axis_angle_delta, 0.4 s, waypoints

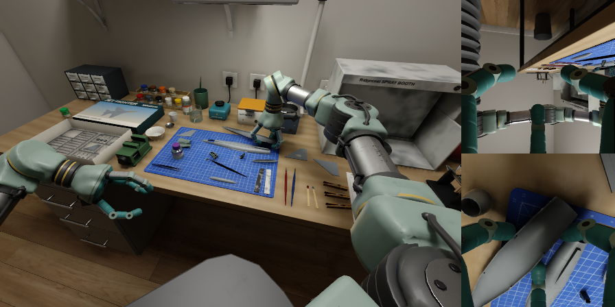R 582 -499 15, 0 0 -100, -53 85 0, 52, tips 0 -35 137, 28 17 136, -29 17 136. L 489 -8 85, -40 -75 -53, 89 -17 -42, 58, tips 0 37 146, 32 -19 147, -32 -19 147. Camera 100 -44 493, 67 -39 -64, -50 -87 0

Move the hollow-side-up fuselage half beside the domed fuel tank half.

right position: -2.3 -1.4 -0.1; rotation: 0.01 0.01 1.00 6.9; gripper: 5.0; thumb: 0.0 0.1 0.0; index: 0.0 0.0 0.0; middle: 0.1 -0.1 0.0
left position: 0.0 0.0 0.0; gripper: 5.9; thumb: 0.0 0.0 0.0; index: 0.0 0.0 0.0; middle: 0.0 0.0 0.0
